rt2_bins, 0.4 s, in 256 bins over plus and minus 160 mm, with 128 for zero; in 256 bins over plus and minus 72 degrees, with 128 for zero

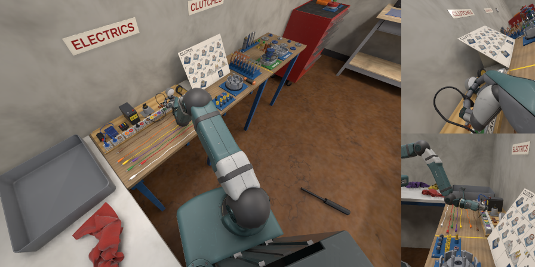R 806 141 944, 69 70 -19, 71 -70 -3, 0, tips 18 35 106, 19 56 108, 6 45 61. Base. Camera 10 151 1629, 56 -18 -81, -30 -95 0

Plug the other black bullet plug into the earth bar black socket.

0 128 127 122 128 129 128 254 128 128 128 128 128 128 128 128 129 128 128 128
